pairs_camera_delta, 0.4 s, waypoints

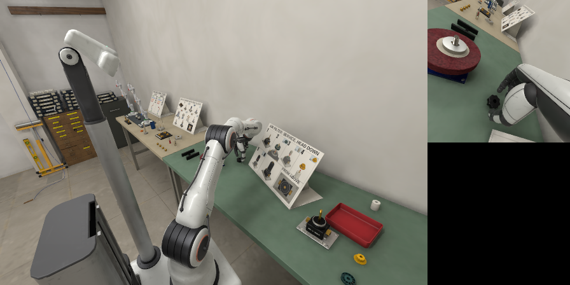R 175 95 1293, 9 89 44, -35 -38 85, 35, tips 22 27 177, 22 105 178, 9 62 106, -14 57 94, -30 56 85. Base. Camera 715, -10 -89 -44

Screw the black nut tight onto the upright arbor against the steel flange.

position x=+1 y=+11 z=+5 rotation rx=+0.2 ry=+0.0 rz=-0.1 grip=-1 thumb thumb_x=+0 thumb_y=+0 thumb_z=+0 index index_x=-1 index_y=+0 index_z=+0 middle middle_x=+0 middle_y=+0 middle_z=-1 ring ring_x=+0 ring_y=+0 ring_z=+0 little little_x=+0 little_y=+0 little_z=+0 | base forward=+0 left=+0 turn_left=+0.0
